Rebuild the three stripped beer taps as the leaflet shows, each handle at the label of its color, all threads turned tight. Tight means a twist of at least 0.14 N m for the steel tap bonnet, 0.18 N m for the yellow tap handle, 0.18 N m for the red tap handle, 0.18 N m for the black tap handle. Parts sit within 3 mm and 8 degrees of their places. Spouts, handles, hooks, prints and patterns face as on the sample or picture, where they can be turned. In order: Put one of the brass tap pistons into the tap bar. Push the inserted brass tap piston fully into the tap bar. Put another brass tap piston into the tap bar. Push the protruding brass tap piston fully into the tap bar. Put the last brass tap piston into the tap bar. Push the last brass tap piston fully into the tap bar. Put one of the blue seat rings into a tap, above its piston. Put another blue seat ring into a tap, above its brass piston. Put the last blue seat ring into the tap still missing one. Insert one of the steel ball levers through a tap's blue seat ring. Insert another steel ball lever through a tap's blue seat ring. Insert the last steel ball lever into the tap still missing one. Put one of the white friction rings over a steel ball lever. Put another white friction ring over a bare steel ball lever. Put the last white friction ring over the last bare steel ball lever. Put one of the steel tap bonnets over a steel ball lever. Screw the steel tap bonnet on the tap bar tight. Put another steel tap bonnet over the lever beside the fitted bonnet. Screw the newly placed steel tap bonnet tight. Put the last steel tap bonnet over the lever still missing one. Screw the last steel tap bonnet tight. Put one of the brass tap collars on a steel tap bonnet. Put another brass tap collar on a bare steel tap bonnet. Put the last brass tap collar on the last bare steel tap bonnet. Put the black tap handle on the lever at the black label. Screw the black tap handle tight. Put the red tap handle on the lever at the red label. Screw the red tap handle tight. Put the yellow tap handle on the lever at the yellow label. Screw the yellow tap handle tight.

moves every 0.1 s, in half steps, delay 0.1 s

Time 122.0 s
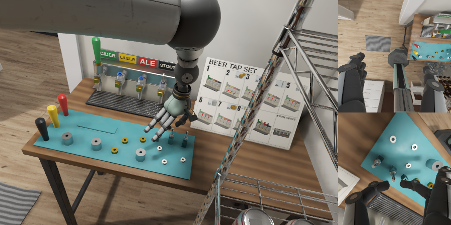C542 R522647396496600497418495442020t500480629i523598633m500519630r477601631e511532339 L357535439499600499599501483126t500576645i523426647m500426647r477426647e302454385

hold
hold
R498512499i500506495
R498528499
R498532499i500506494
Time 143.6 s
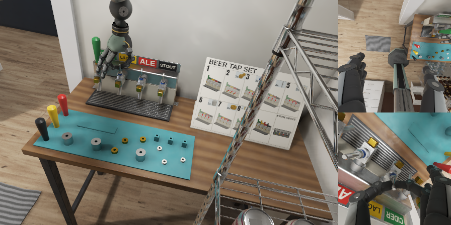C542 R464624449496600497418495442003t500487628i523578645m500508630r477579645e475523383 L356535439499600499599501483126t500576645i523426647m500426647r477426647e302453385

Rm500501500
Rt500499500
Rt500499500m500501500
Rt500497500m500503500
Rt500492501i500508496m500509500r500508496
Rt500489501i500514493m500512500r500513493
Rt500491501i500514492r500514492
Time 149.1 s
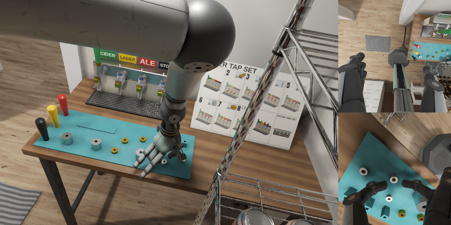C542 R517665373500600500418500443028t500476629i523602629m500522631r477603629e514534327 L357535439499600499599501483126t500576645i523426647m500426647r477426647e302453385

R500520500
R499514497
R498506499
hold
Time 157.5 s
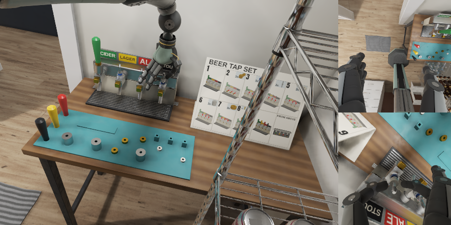C542 R509626442500600500418500443026t500477628i523588640m500521630r477594637e485528375 L357535439499600499599501483126t500576645i523426647m500426647r477426647e302453385

Ri500511492
Ri500507494r500503498
Rt500500501i500508493
R498492496i500504496r500504497
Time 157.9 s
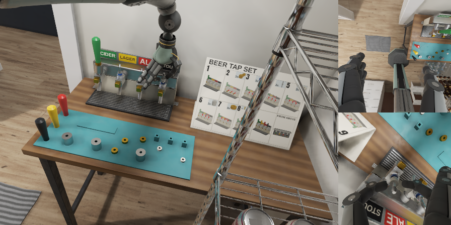C542 R509626442500600500418500443028t500476628i523599633m500522630r477597634e485528375 L357535439499600499599501483126t500576645i523426647m500426647r477426647e302453385

R497470493i500503497r500505495
R495450487i500503497
R493450461i500503498r500504496
R490462433r500504496e571466435
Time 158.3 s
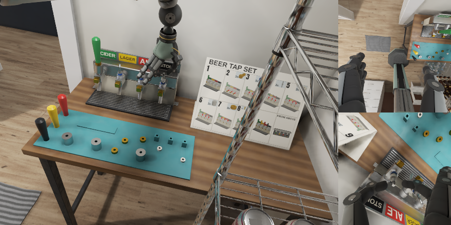C542 R509620440501600500418501443028t500476629i523600632m500522630r477599633e488524373 L357535439499600499599501483126t500576645i523426647m500426647r477426647e302453385

R499492412i500503497r500504496e569480421
R512524404
R524548408499500502500i500501499
R533560420
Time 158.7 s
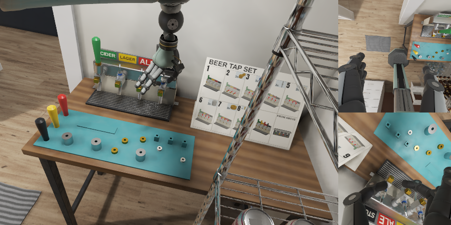C542 R510621422501600500418501443028t500477629i523602629m500522630r477599633e504520355 L357535439499600499599501483126t500576645i523426647m500426647r477426647e302453385

R536564426r500504496
R537564424
R537562421
R536562418r500504496
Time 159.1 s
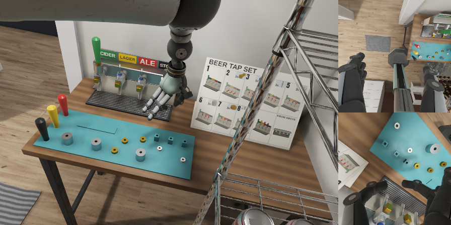C542 R519635406501600500418500443028t500477629i523603629m500522630r477598633e510525343 L357536439499600499599501483126t500576645i523426647m500426647r477426647e302454385

R538562419
R537560424
R537562424
R536560430r500504496
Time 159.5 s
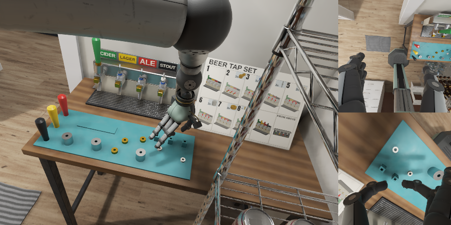C542 R527649389500600500418500443028t500477629i523603629m500522630r477598633e514530333 L357535439499600499599501483126t500576645i523426647m500426647r477426647e302454385

R529556440500500500500
R520550456r500506494
R511540473
R505528486e493514517
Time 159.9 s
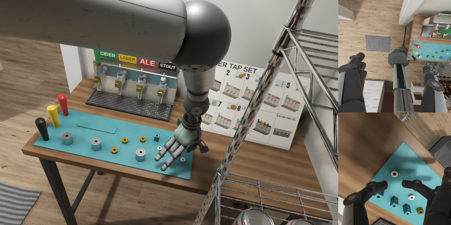C542 R534663377500600500418500443028t500477629i523603629m500522630r477599633e514536329 L357535439499600499599501483126t500576645i523426647m500426647r477426647e302454385

R499514494r500504496
hold
hold
hold
hold
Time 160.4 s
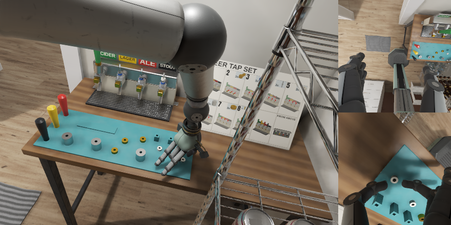C542 R534665376500600500418500443028t500477629i523603629m500522630r477598633e513536330 L357535439499600499599501483126t500576645i523426647m500426647r477426647e302454385

Rr500504496
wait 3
Rr500504496
R497498501
R499496502
hold
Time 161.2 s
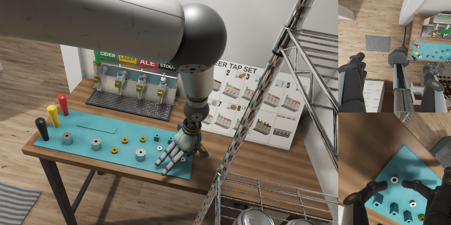C542 R534665377500600500418500443028t500477629i523603629m500522630r477598633e513536330 L357535439499600499599501483126t500576645i523426647m500426647r477426647e302454385

Rr500504496
Rr500506494
R497500498
R498508496
R498518496r500504496
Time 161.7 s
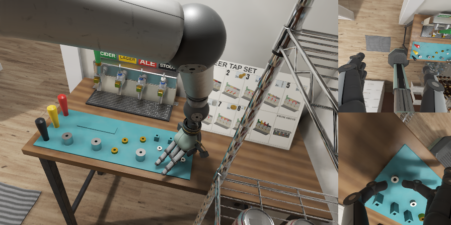C542 R534666377500600500418500443028t500477629i523603629m500522630r477599632e513537331 L357535439499600499599501483126t500576645i523426647m500426647r477426647e302454385

R498522496
R497516498
R498506499
Rr500506495
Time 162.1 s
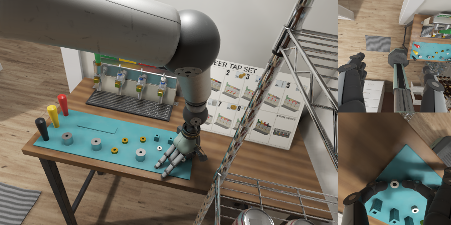C542 R534669377500600500418500443027t500477629i523603629m500522630r477599632e512539332 L357535439499600499599501483126t500576645i523426647m500426647r477426647e302454385

R497502498
Rt500499500
Rm500500501r500502498
Rt500499501
hold
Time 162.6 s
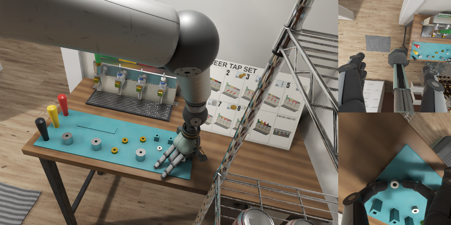C542 R534669376500600500418500443027t500477628i523603629m500522630r477602630e512539332 L357535439499600499599501483126t500576645i523426647m500426647r477426647e302454385

hold
Rt500502501m500498501r500501499
Rt500506501m500494501
Rt500509501m500491501
Rt500501500m500499500
Rt500502499i500497503m500497498r500499501
Rt500502498i500494505m500496497r500495504
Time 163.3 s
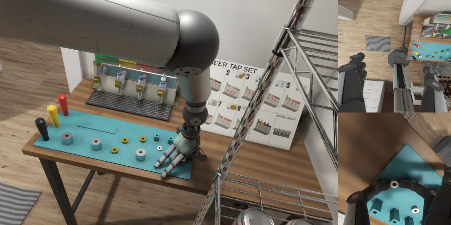C542 R534669377500600500418500443016t500482628i523603629m500516630r477601630e512539332 L357535439499600499599501483126t500576645i523426647m500426647r477426647e302454385

R496490499i500494505r500492506
R493466503i500494505m500496499
R483444518t500503500i500494505r500494505
R465436537i500493505r500493504
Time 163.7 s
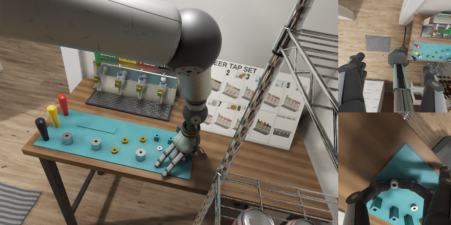C542 R534667377500600500418500443013t500483627i523597634m500514629r477595635e513537331 L357535439499600499599501483126t500576645i523426647m500426647r477426647e302454385

R448436554i500493505m500496499r500493504
R443438563t500503499m500495499r500493504
R443442565i500496503r500493504
R442442567t500504499r500493504
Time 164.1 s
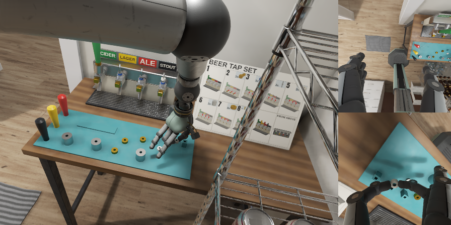C542 R523652390501600500418500443013t500483628i523589640m500514630r477587640e513531334 L357535439499600499599501483126t500576645i523426647m500426647r477426647e302454385

R446442562i500499500m500494498r500493504
R443440563e483478549
R443442563t500504498i500502499m500494497r500496502
R440440566
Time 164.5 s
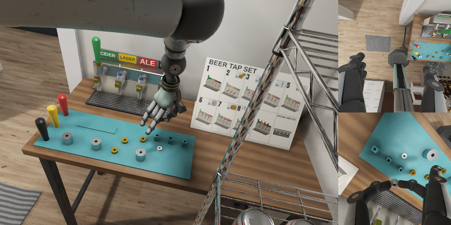C542 R513641402500600500418500443012t500484629i523585643m500514630r477580644e511527340 L357535439499600499599501483126t500576645i523426647m500426647r477426647e302454385

R443442563
R443440563
R443440565
R443440565
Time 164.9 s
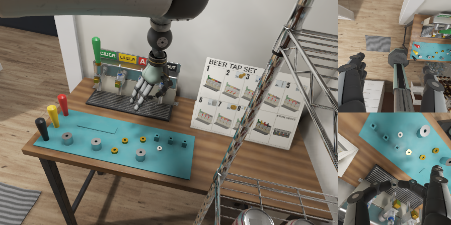C542 R499627419500600500418500443012t500484629i523587641m500514630r477578645e505522354 L357535439499600499599501483126t500576645i523426647m500426647r477426647e302454385

R446446565
R451452568
R460466569e439474572
R476486564
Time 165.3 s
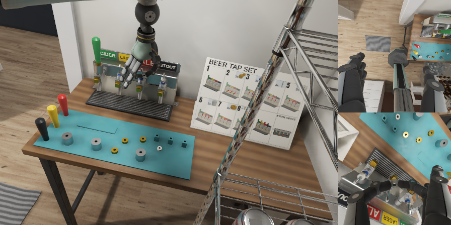C542 R489617432500600500418500443012t500484629i523588641m500514630r477578645e498520363 L357535439499600499599501483126t500576645i523426647m500426647r477426647e302453385

R490498554
R498508538
R501506523
hold
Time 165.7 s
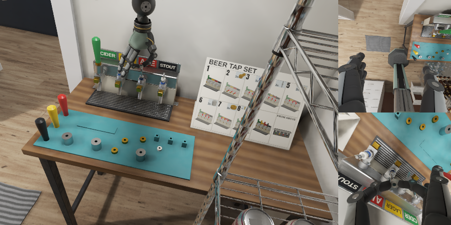C542 R486616444500600499418499443012t500484629i523588641m500514630r477578645e487518375 L356536439499600499599501483126t500576645i523426647m500426647r477426647e302453385

hold
hold
hold
hold
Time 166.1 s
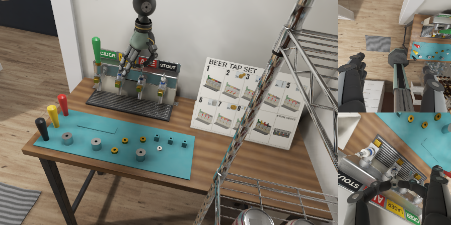C542 R487616445500600500418500443012t500484629i523588641m500514630r477578645e485519376 L357535439499600499599501483126t500576645i523426647m500426647r477426647e302453385

hold
hold
hold
R499498494
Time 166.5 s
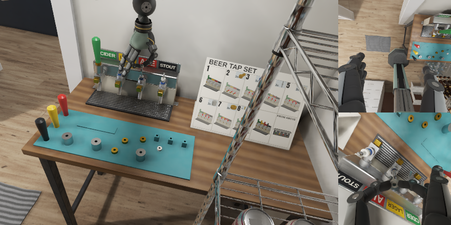C542 R487617445500600500418500443012t500484629i523588641m500514630r477578645e485519376 L357535439499600499599501483126t500576645i523426647m500426647r477426647e302453385

hold
hold
hold
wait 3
R497502498
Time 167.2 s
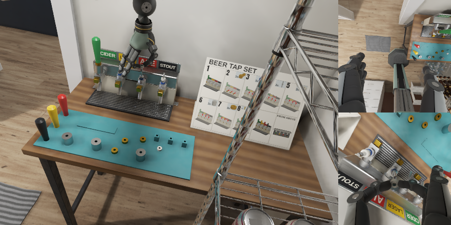C542 R487617445500600500418500443012t500484629i523588641m500514630r477578645e486519375 L357535439499600499599501483126t500576645i523426647m500426647r477426647e302453385

R498506499
R499508497
R499506497
R499506497
